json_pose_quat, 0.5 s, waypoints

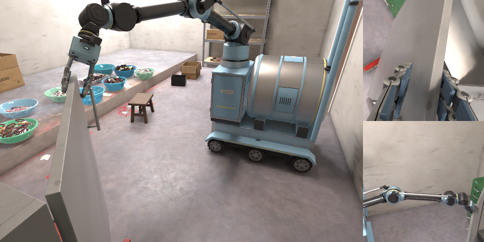R 534 1120 758, -12 64 -76, 64 64 43, 43. Camera -42 1594 986, 36 -81 -46, -91 -40 -1
{"arm": {"position": [0.534, 1.120, 0.758], "rotation": [0.171, -0.300, -0.889, -0.300], "gripper": 0.043}}

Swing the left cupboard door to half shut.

{"arm": {"position": [0.537, 1.124, 0.757], "rotation": [0.172, -0.296, -0.889, -0.303], "gripper": 0.071}}
